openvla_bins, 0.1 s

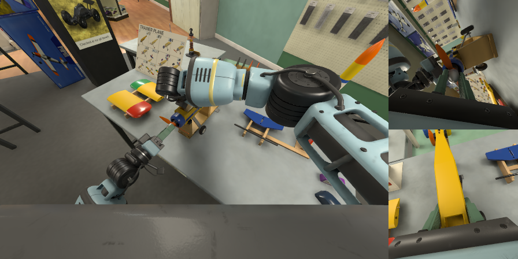R 4 -118 567, 37 7 93, 81 47 -36, 51. L -94 -4 495, 59 -65 47, -51 15 85, 25. Base. Head 0 53. Camera 525, 0 -60 -80

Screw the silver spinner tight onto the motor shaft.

128 128 128 128 128 128 96 128 128 128 132 123 131 1 128 128 128 128 128
